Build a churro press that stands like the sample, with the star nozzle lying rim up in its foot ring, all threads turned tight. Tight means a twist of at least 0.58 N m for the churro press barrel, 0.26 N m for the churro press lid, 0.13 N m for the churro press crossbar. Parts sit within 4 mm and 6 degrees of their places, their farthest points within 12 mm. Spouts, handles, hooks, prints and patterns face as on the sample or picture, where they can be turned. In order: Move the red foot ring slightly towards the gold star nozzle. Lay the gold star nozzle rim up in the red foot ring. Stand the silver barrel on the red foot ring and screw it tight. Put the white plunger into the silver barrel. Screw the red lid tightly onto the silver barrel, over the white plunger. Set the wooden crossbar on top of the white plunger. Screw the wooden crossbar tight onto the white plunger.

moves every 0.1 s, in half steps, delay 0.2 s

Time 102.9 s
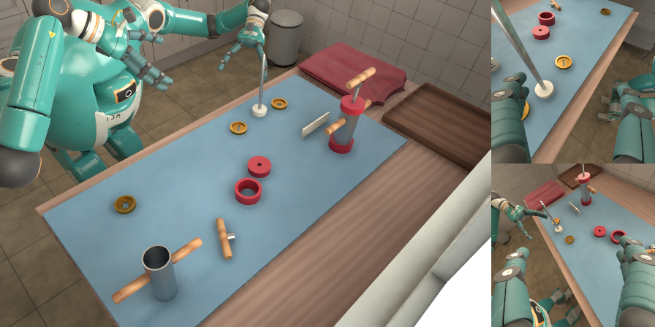C547 R455619443574561529523519404126t500425646i512574647m488574647e397632370 L504672513478559422404498526126t500575645i512426647m488426647e473681601

hold
R497492501e492488499 L500492500
R495474502499500497500e475462499 L500472500499500497500e498478499
R494454504e462442502 L499452502e496460499
R495442502499500497500e459434505 L497444501499500497500e494450498
R497446501498500499500e460438508 L497446501e494446500
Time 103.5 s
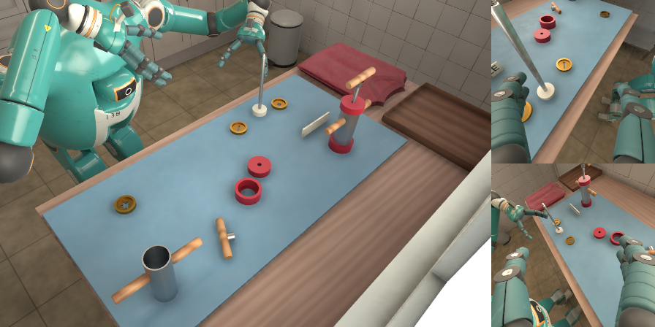C547 R454613443575560529523517404126t500425646i512574647m488574647e393624370 L504666513479559422404500526126t500575645i512426647m488426647e473676601

R500456500e461446511 L499454502e490446503
R503470497e461462512 L502470501e488452504
R507488494503500503500e461478511 L503490499501500503500e484462502
R509506493e479496505 L503508499502500505500e490480503
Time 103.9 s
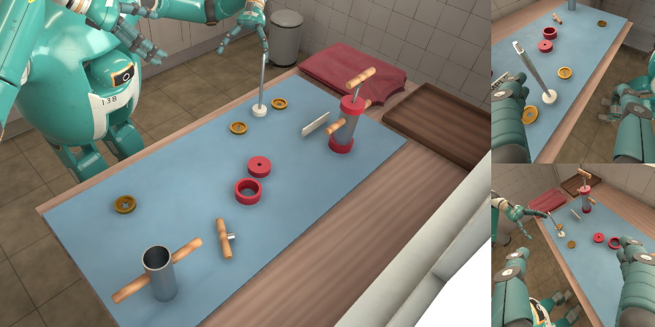C547 R453603444575559528523516404126t500425646i512574647m488574647e384612372 L503655513479558422404501527126t500575645i512426647m488426647e472664601

R509512495501500503500 Le497496501
hold
hold
hold
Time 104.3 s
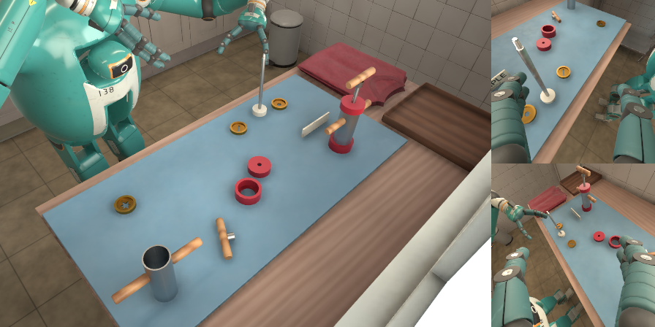C547 R455604442574561530523519404126t500425646i512574647m488574647e381612373 L504657513477559422404498527126t500575645i512426647m488426647e470662601

R497498501 L498486499
L500472500
L500452500
L500432500
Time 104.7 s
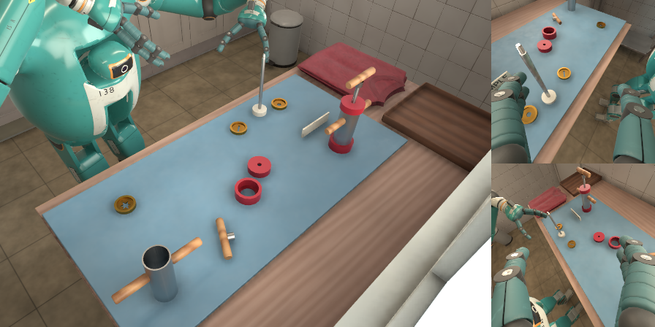C547 R455604443574561529523518404126t500425646i512574647m488574647e381612373 L504654513477559422404498527126t500575645i512426647m488426647e471660601

L500422500
L500426500
L500446500
L498466499
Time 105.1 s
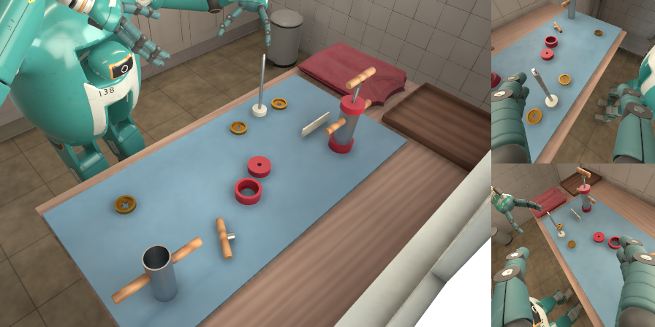C547 R455604443574560529523518404126t500425646i512574647m488574647e381611373 L504638513477559422404498527126t500575645i512426647m488426647e477651600

L498484499
L500494500
hold
hold
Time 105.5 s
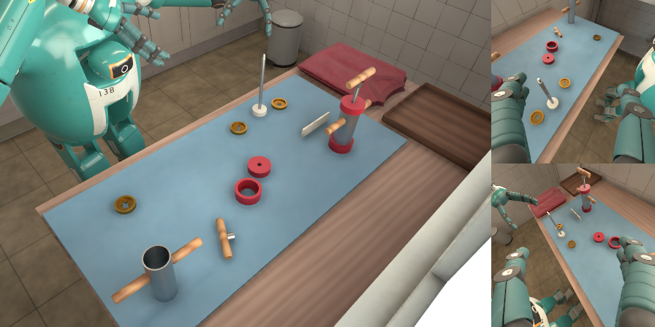C547 R455604443574561529523518404126t500425646i512574647m488574647e381611373 L504634513477559422404498527126t500575645i512426647m488426647e478648599

B504499498
B516495494
B530490488
B539487485
B539487485
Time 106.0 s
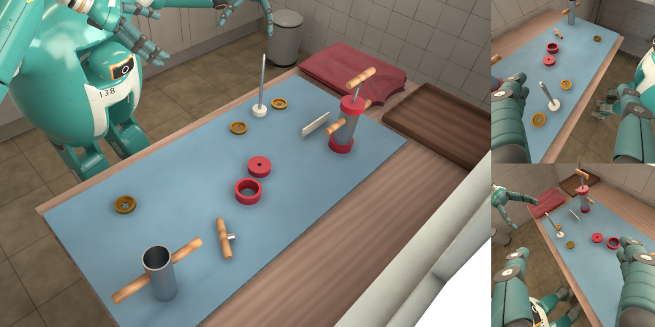C547 R457603437575560527521518404126t500425646i512574647m488574647e383611368 L507633507476558422404499528126t500575645i512426647m488426647e484648592

B530490488
B514496494
hold
hold
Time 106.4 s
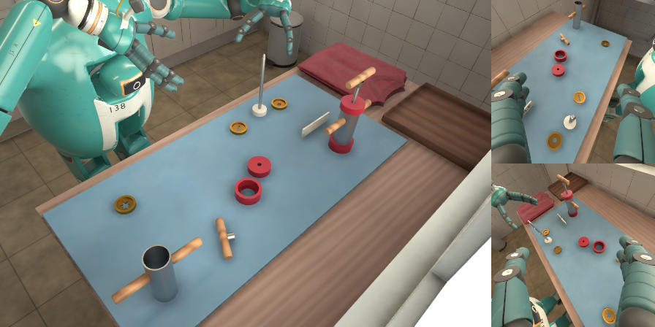C547 R465604421575561526518519403126t500425646i512574647m488574647e388611357 L518634489473559424405498532126t500575645i512426647m488426647e497648578

hold
hold
hold
hold
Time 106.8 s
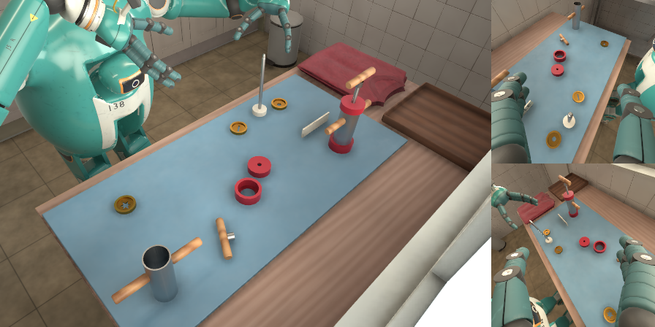C547 R464604424576560525518518403126t500425646i512574647m488574647e387611358 L517634491473559424405498532126t500575645i512426647m488426647e496648579

hold
hold
hold
R505510498t500503500i500497500m500497500
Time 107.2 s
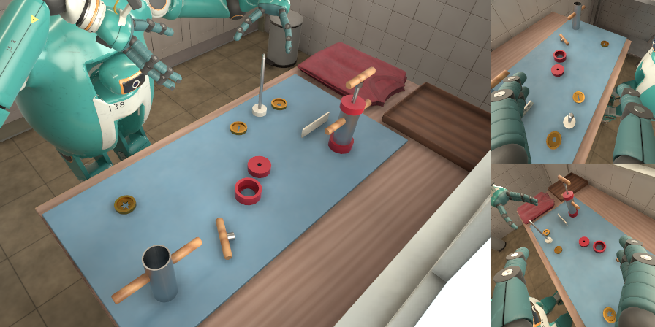C547 R464603424576560525518518403126t500425646i512574647m488574647e387611358 L517634491473559424405498532126t500575645i512426647m488426647e496648579

R510522496497500501500t500512500i500489500m500489500
R521544491497498503500i500488500m500488500
R531562487494498504500t500510499i500489499m500489499
R540580481494498504500t500507499i500490499m500490499
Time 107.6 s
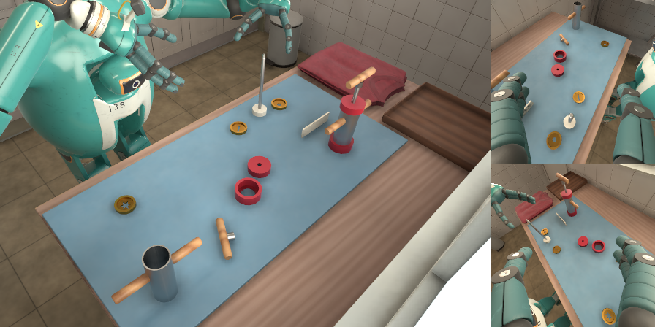C547 R467609422575562525518517403112t500435646i512564647m488564647e388614357 L517634491473559424405498532126t500575645i512426647m488426647e496648579

R544588481492496503500t500506500i500496500m500496500
R546594482491496505500t500506500i500496500m500496500
R546592482491498505500t500499501i500495501m500495501
R547594480493498506500t500510502i500485501m500485501
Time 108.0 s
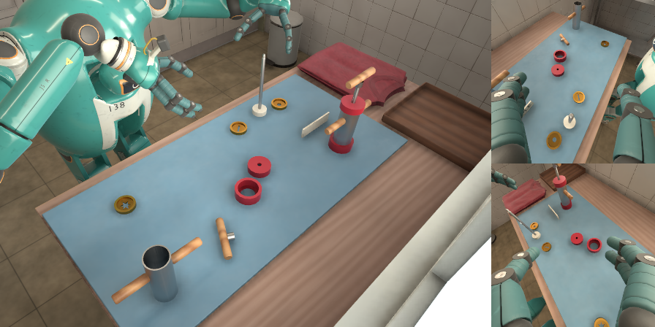C547 R476627418572566523520512403096t500443646i512556647m488556647e390625357 L517634491473559424405498532126t500575645i512426647m488426647e496648579

R545594479493498506500t500502500i500499500m500499500
R544592481491498505500t500512500i500493500m500493500
R544590481491496505500t500497498i500506499m500506499
R545592479493496506500
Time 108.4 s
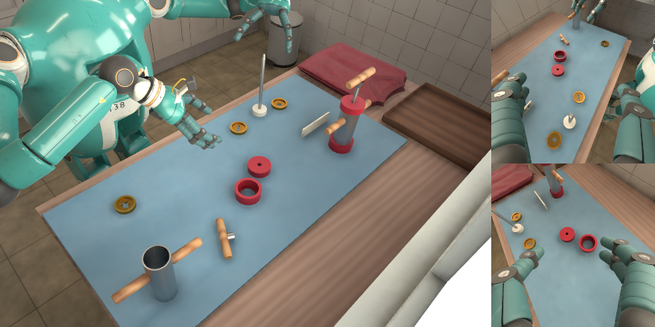C547 R487648414569570521521508403083t500449646i512548647m488548647e393636359 L517634491473559424405498532126t500575645i512426647m488426647e496648579

R547594480493498506500
R545592483491498505500t500498500i500503500m500503500e521532517
R541588484491496505500
R535578488494496504500
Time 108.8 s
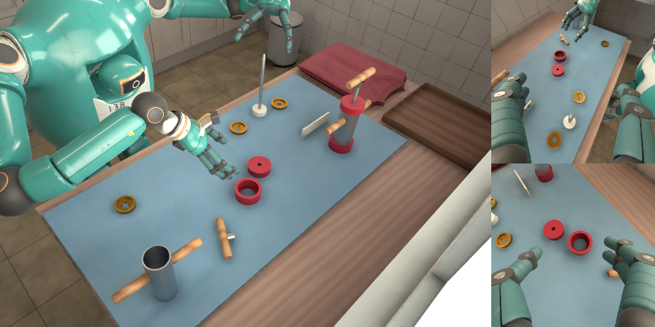C547 R497668410565574518523504403090t500445645i512553647m488553647e397644363 L517634491473559424405498532126t500575645i512426647m488426647e496648579

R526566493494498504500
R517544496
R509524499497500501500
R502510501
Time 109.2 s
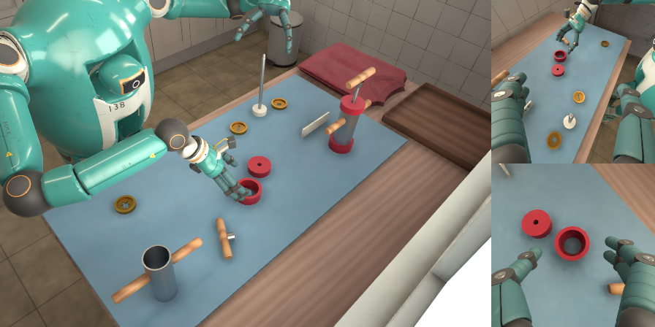C547 R503682408562576517525501403091t500445645i512553647m488553647e401650367 L517634491473559424405498532126t500575645i512426647m488426647e496648579

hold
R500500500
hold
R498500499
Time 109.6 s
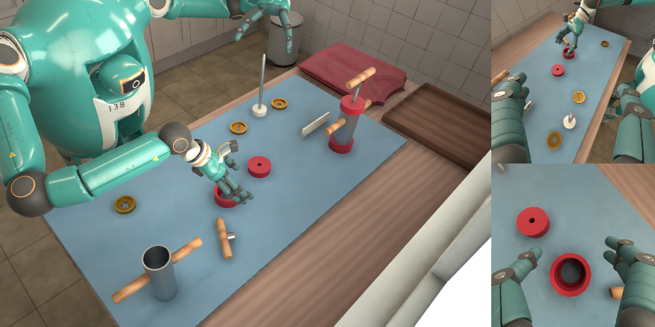C547 R504684408562577516525500403091t500445645i512553647m488553647e401650367 L517634491473559424405498532126t500575645i512426647m488426647e496648579

R487496499
R473494498500502500500
R458492496500504500500
R448490495500504500500
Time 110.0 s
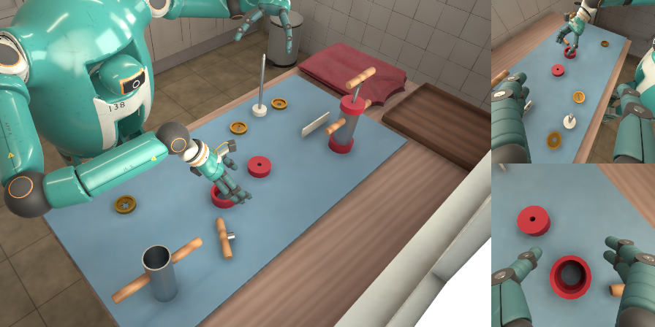C547 R501683408562577516525500403091t500445645i512553647m488553647e399650366 L517634491473559424405498532126t500575645i512426647m488426647e496648579

R455492495500504500500
R467494496
R483498500
hold
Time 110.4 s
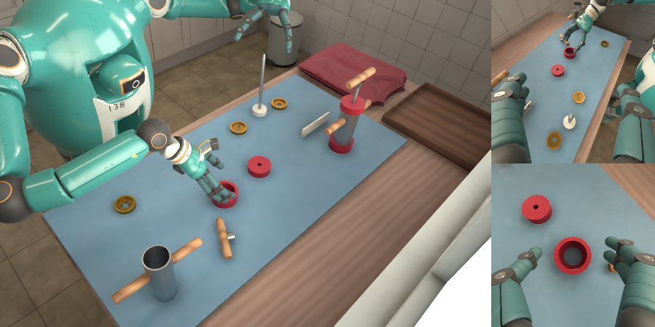C547 R491682406563577514522500402091t500445645i512553647m488553647e391650362 L517634491473559424405498532126t500575645i512426647m488426647e496648579

R500500500
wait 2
R502504501
R504510501
R506520502e501506503
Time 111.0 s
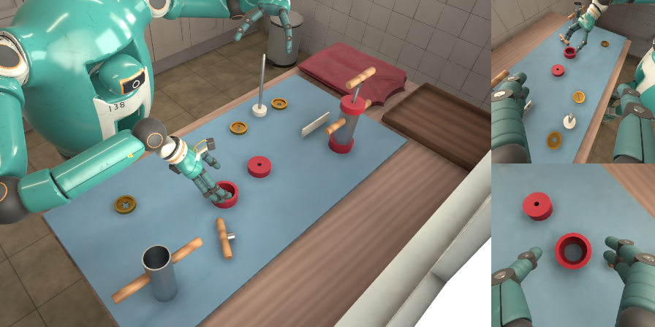C547 R490682406563577514522500402091t500445645i512553647m488553647e390650362 L517634491473559424405498532126t500575645i512426647m488426647e496648579

R507528503501502498500e503510503
R510536502
R512540503
R509534504
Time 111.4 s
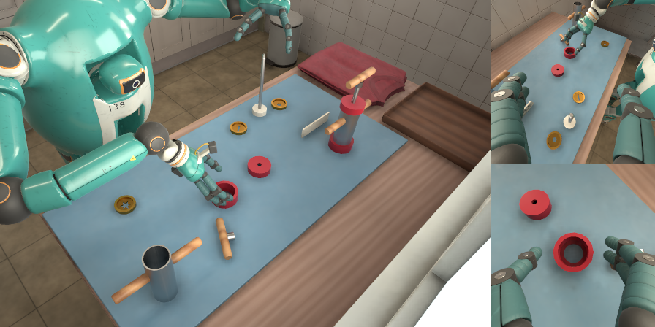C547 R492686407563576514521500402091t500445645i512553647m488553647e391653363 L517634491473559424405498532126t500575645i512426647m488426647e496648579

R507530503
R506522500
R504514500
hold
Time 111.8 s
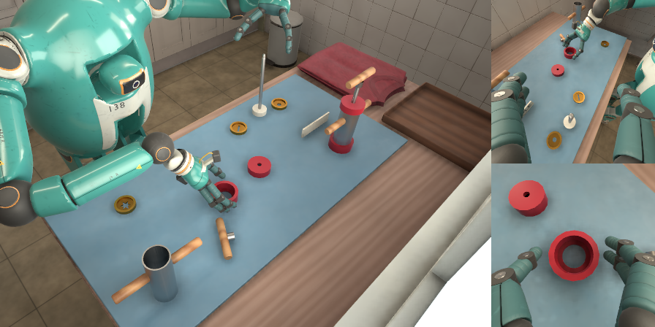C547 R494694407563576514521500402091t500445645i512553647m488553647e392656365 L517634491473559424405498532126t500575645i512426647m488426647e496648579

hold
hold
Rt500511500i500492500m500492500
Rt500514500i500488500m500488500
Ri500488500m500488500
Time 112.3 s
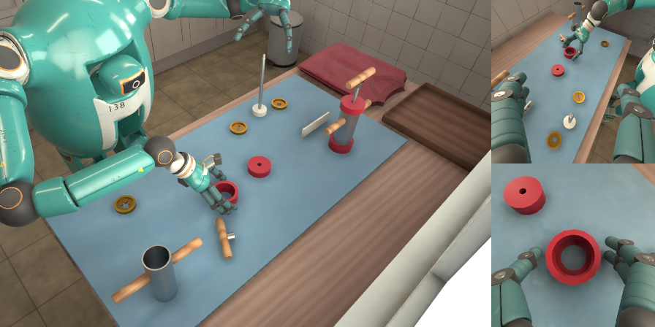C547 R495695407563576514521500402088t500447646i512552647m488552647e392657365 L517634491473559424405498532126t500575645i512426647m488426647e496648579

Ri500488500m500488500
Rt500491500i500499500m500499500
Rt500505500i500493499m500491499
Rt500522497i500483497m500482498
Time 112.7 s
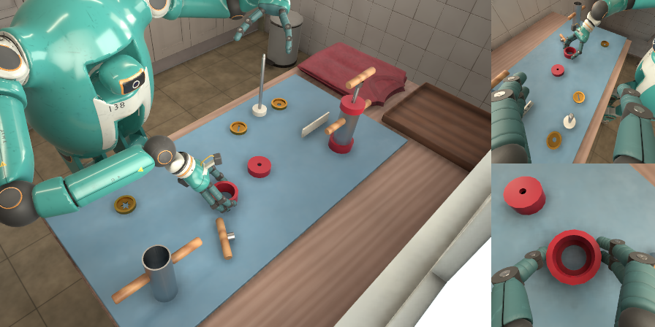C547 R495695407563576514521500402069t500455646i512540647m488543647e392657365 L517634491473559424405498532126t500575645i512426647m488426647e496648579

Rt500537491i500472494m500470494
hold
Rt500536490i500471493m500467492
R500498500t500535490
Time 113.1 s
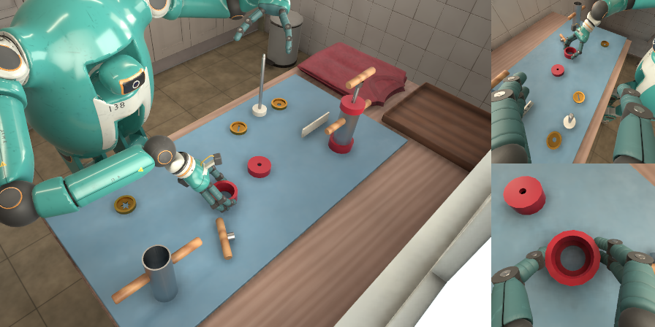C547 R495695407563576514521500402063t500458645i512537646m488541646e392657365 L517634491473559424405498532126t500575645i512426647m488426647e496648579

R500492500
R499480502
R497466503500498500500
R486464507500496500500
R470470516502494501500
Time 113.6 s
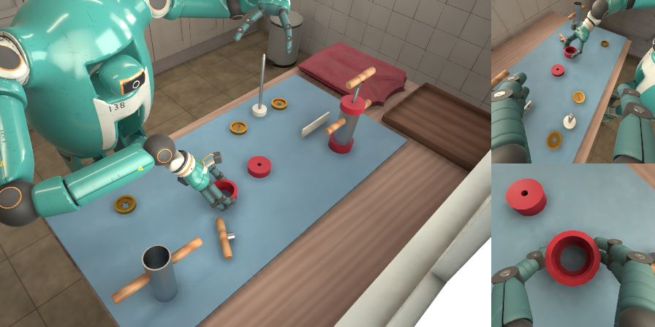C547 R494692408563576514522500402063t500458645i512536646m488540646e392655365 L517634491473559424405498532126t500575645i512426647m488426647e496648579

R462484519502490501500
R461500521500488500500
R470512516500490500500
R484518509500494500500
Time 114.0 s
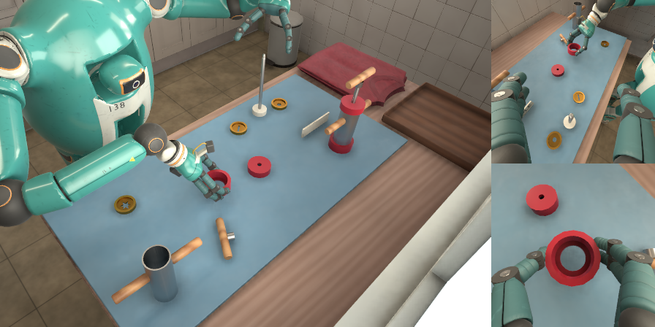C547 R488687411562576518527500404063t500458645i512536646m488540646e388653362 L517634491473559424405498532126t500575645i512426647m488426647e496648579

R494520504500496500500e494502500
R497520501
R498520499
R500520500
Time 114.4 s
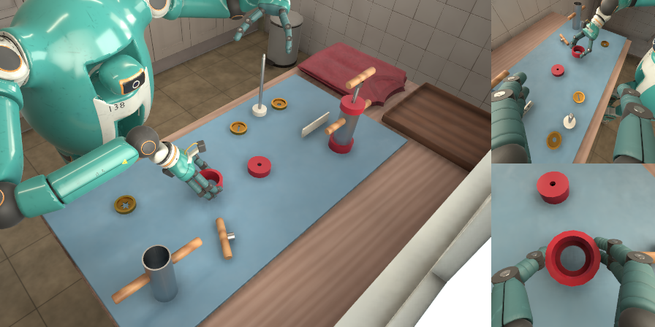C547 R484691413561576521532500405063t500458645i512536646m488540646e386654362 L517634491473559424405498532126t500575645i512426647m488426647e496648579

R500514500
R500510500
R500506500
hold
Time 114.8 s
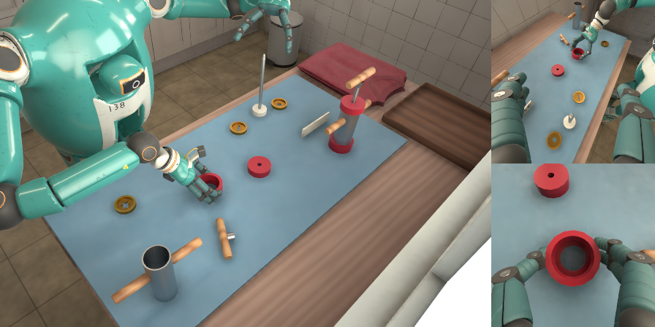C547 R484694413561576521532500405063t500458645i512536646m488540646e385656363 L517634491473559424405498532126t500575645i512426647m488426647e496648579

hold
Rt500527494i500478495m500474495
Rt500509499i500492499m500491499
Rt500499500i500501500m500501500
Rt500498500i500502500m500502500
Rt500498500i500503500m500503500
Rt500497500i500504500m500504500
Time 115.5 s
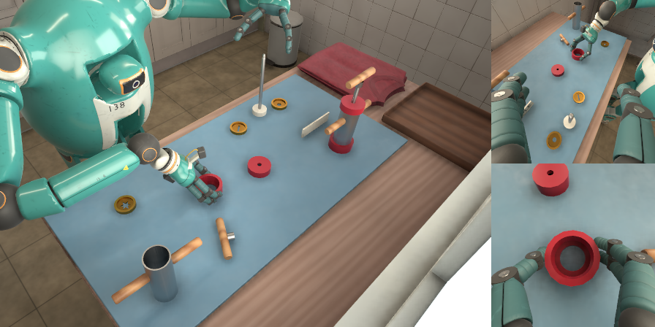C547 R484695413561576521532500405067t500456645i512538646m488542646e385656363 L517634491473559424405498532126t500575645i512426647m488426647e496648579

R498494499t500489500i500515500m500512500
R498486499t500491500i500513500m500510500
R494470498t500495500m500506500
R491458496
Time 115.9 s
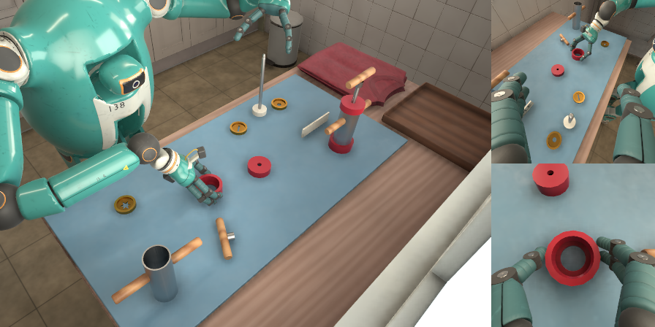C547 R484694413561576521532500405083t500449645i512547647m488550647e385656363 L517634491473559424405498532126t500575645i512426647m488426647e496648579

R483450493497498503500
R473450492493494506500
R454458486487486510500
R432470482481478516500
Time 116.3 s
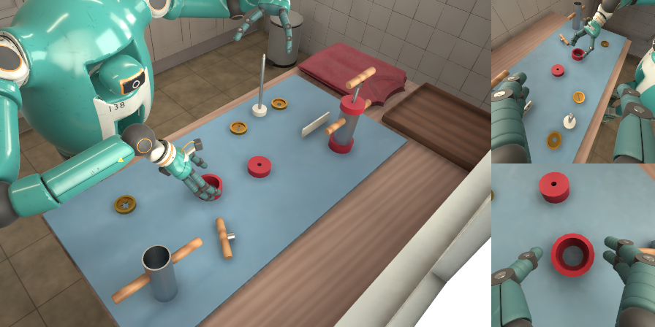C547 R481685412560577520533499405089t500446645i512552646m488553647e384649360 L517634491473559424405498532126t500575645i512426647m488426647e496648579

R414484477473470524500
R403492474471464529500
R397496472472462532500
R394496473474460533500e461442491
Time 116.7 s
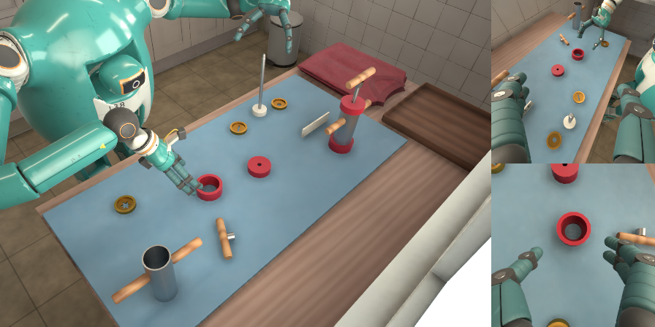C547 R465679407546588516550489414089t500446645i512553646m488553647e377637356 L517634491473559424405498532126t500575645i512426647m488426647e496648579

R394498473476458534500
R401500474479458532500
R416510478483460532500
R439514485488466530500
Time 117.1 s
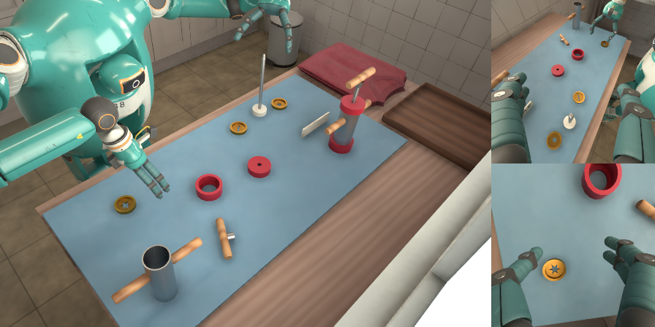C547 R441679401521598507576489436089t500446645i512553646m488553647e368626354 L517634491473559424405498532126t500575645i512426647m488426647e496648579

R465516490491476522500
R485514494495486513500
R494508498498494506500
hold
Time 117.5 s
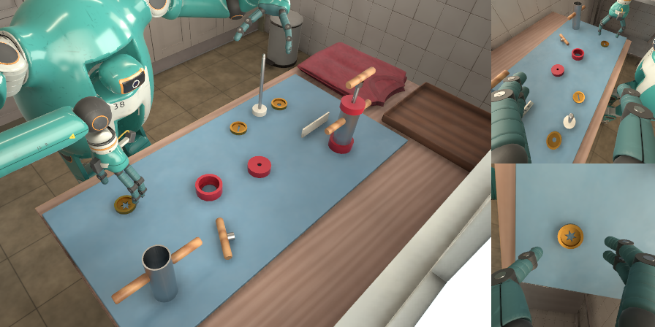C547 R429682398502600501589499455089t500446645i512553646m488553647e368626354 L517634491473559424405498532126t500575645i512426647m488426647e496648579

hold
hold
R502504501t500510500i500491500m500491500
R501512503t500505500i500497500m500497500
R501522503t500516499i500489500m500489500
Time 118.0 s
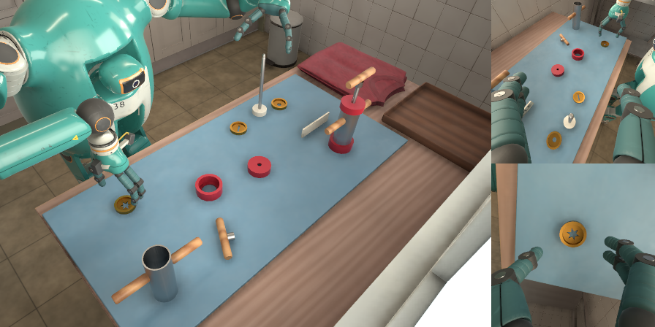C547 R429683398500600500590500456089t500447645i512552646m488553647e369626354 L517634491473559424405498532126t500575645i512426647m488426647e496648579

R503530503500498500500t500503500i500495500m500495500
R503538503t500499500i500495500m500495500
R500542504t500496500i500498500m500497500
R501540503t500505500i500496500m500496500
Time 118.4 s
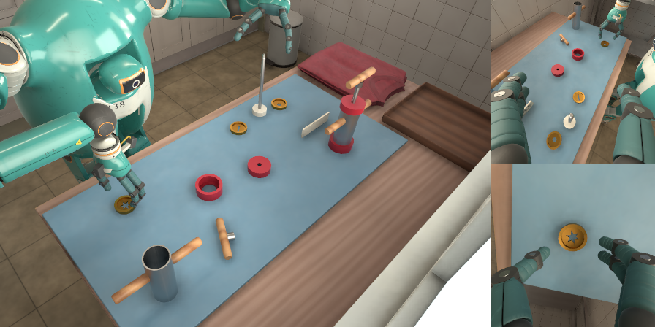C547 R429688398500600500590500457068t500458645i512543646m488543647e370630354 L517634491473559424405498532126t500575645i512426647m488426647e496648579

R499534502t500518498i500488499m500488499
R499524502t500504500i500497500m500497500
R500514500t500496500i500503500m500503500
hold
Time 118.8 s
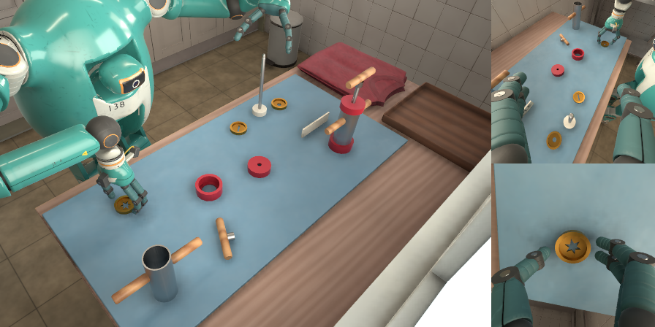C547 R430696399500600500590500457054t500465645i512536646m488536646e370634355 L517634491473559424405498532126t500575645i512426647m488426647e496648579

R500504500499500502500i500506501
Ri500505501m500505501
R501504498i500505501m500505501
Rt500505501i500497501m500497501
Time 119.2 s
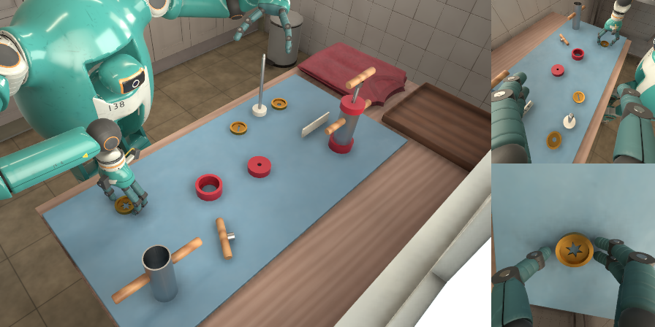C547 R430697399500600500590500457063t500458645i512538646m488539646e370635355 L517634491473559424405498532126t500575645i512426647m488426647e496648579

R501502498i500495500m500495500
R499498497t500505500
R498498499t500505500i500495500m500495500
Rt500505500i500495500m500495500
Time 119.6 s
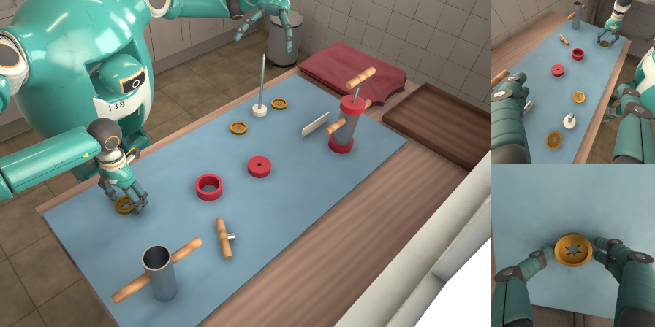C547 R430697399500600500590500457056t500463646i512536646m488536647e370634355 L517634491473559424405498532126t500575645i512426647m488426647e496648579

Rt500505500i500495500m500495500
Rt500505500i500495500m500495500
Rt500501500i500500501m500499500
Rt500506499i500497500m500497500
Rt500510498i500494499m500493499
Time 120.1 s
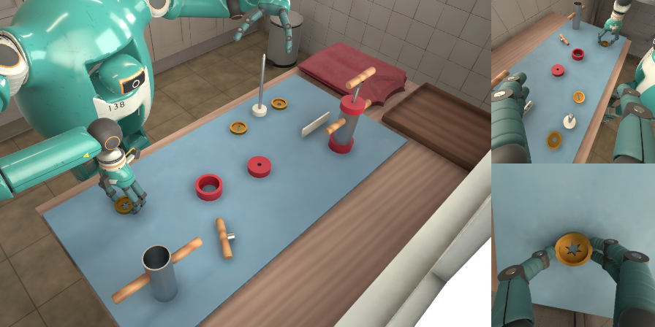C547 R430697399500600500590500457047t500468646i512531647m488533647e370634355 L517634491473559424405498532126t500575645i512426647m488426647e496648579

Rt500512497i500492498m500491498
Ri500492498
Rt500512497i500491498m500489498
hold
R500494500500498500500m500490498
R500486500500496500500
R504472501500490500500
R512462503500486500500
